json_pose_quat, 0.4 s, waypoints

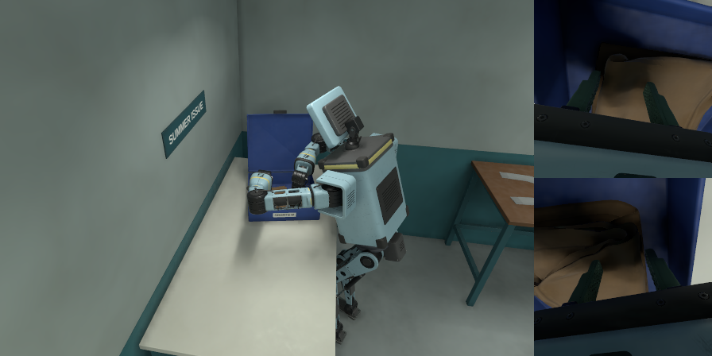R 353 76 65, 12 -8 -99, -64 76 -14, 60. L 502 181 65, 10 -11 -99, 59 -79 15, 61. Base. Camera -494 1428 1292, 51 -66 -55, -79 -62 1
{"right": {"position": [0.353, 0.076, 0.065], "rotation": [0.044, -0.344, 0.936, -0.058], "gripper": 0.060}, "left": {"position": [0.502, 0.181, 0.065], "rotation": [0.068, 0.946, 0.317, 0.030], "gripper": 0.061}, "base": [0.000, 0.000, 0.000]}

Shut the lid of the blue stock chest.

{"right": {"position": [0.352, 0.077, 0.095], "rotation": [0.040, -0.344, 0.937, -0.049], "gripper": 0.063}, "left": {"position": [0.502, 0.183, 0.095], "rotation": [0.063, 0.946, 0.317, 0.027], "gripper": 0.066}}
